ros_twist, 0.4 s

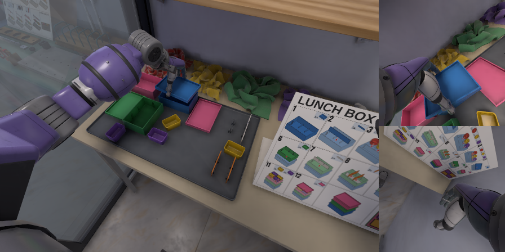R 261 -272 281, -79 -26 -55, 60 -48 -64, 46, tips 15 16 124, 21 78 125, 4 78 125, -12 79 122. L 592 284 112, 0 0 -100, -99 14 0, 67, tips 15 9 124, 15 -101 125, 7 -45 62, -11 -44 55. Base. Head 24 54. Camera 136 30 566, 54 24 -81, 41 -91 0

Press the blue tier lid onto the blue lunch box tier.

right_twist: {linear: {x: 0.000, y: 0.000, z: 0.000}, angular: {x: 0.00, y: 0.00, z: 0.00}}
right_gripper: {position: 0.046}
right_thumb: {thumb_x: 0.000, thumb_y: 0.000, thumb_z: 0.000}
right_index: {index_x: 0.000, index_y: 0.000, index_z: 0.000}
right_middle: {middle_x: 0.000, middle_y: 0.000, middle_z: 0.000}
right_ring: {ring_x: 0.000, ring_y: 0.000, ring_z: 0.000}
left_twist: {linear: {x: 0.029, y: 0.023, z: -0.021}, angular: {x: 0.00, y: 0.02, z: 0.21}}
left_gripper: {position: 0.051}
left_thumb: {thumb_x: 0.000, thumb_y: 0.000, thumb_z: 0.000}
left_index: {index_x: 0.000, index_y: 0.000, index_z: 0.000}
left_middle: {middle_x: 0.000, middle_y: 0.000, middle_z: 0.000}
left_ring: {ring_x: 0.000, ring_y: 0.000, ring_z: 0.000}
cmd_vel: {linear: {x: 0.000, y: 0.000}, angular: {z: 0.000}}
head: {pan: 0.00, tilt: 0.00}
